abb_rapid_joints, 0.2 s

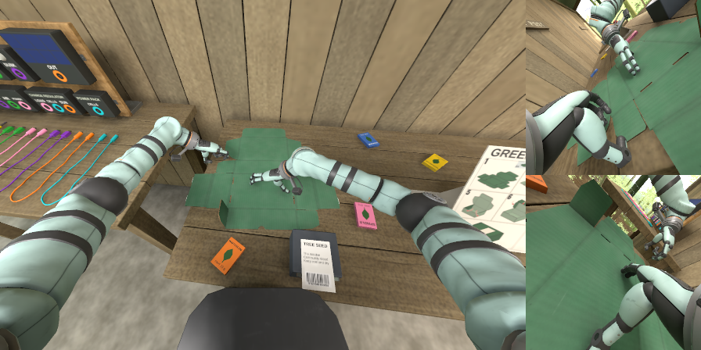R joints 58 34 -58 84 90 -59 -8, 514 -24 -2, 1 2 -100, 29 96 2, 81, tips 13 -31 89, 18 110 90, 3 111 91. L joints 64 34 -40 42 129 -84 -57, 620 178 33, 3 -18 -98, -14 97 -18, 29, tips 13 -11 91, 13 -68 91, 5 -37 62. Torso joints 222. Base. Head 0 44. Camera 150 0 558, 61 0 -79, 0 -100 0
T_ROB_R: MoveAbsJ [58.5,34.4,-58.4,83.6,89.6,-58.5,-8.5], vmax, fine, tool0;
T_ROB_R: g_MoveTo 80.6;
T_ROB_R: Set_thumb [12.8,-31.3,88.7];
T_ROB_R: Set_index [18.2,110.1,89.8];
T_ROB_R: Set_middle [3.2,111.1,90.6];
T_ROB_L: MoveAbsJ [63.8,34.4,-39.6,41.5,128.8,-83.9,-57.2], vmax, fine, tool0;
T_ROB_L: g_MoveTo 28.9;
T_ROB_L: Set_thumb [12.6,-10.6,90.7];
T_ROB_L: Set_index [13.0,-67.5,91.3];
T_ROB_L: Set_middle [5.4,-36.7,62.4];
Set_torso [221.9];
Set_base [0.0,0.0,0.0];
Set_head [0.0,43.9];

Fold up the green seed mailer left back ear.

T_ROB_R: MoveAbsJ [58.9,33.5,-59.5,82.0,89.5,-59.6,-7.8], vmax, fine, tool0;
T_ROB_R: Set_thumb [14.3,-29.2,90.7];
T_ROB_R: Set_index [18.1,109.3,89.4];
T_ROB_R: Set_middle [3.4,95.2,98.6];
T_ROB_L: MoveAbsJ [63.8,33.2,-39.7,39.9,127.9,-83.0,-58.4], vmax, fine, tool0;
T_ROB_L: g_MoveTo 29.4;
T_ROB_L: Set_thumb [12.6,-10.7,90.7];
T_ROB_L: Set_index [12.7,-67.6,91.3];
T_ROB_L: Set_middle [5.4,-36.7,62.5];
Set_base [0.1,-0.1,0.0];
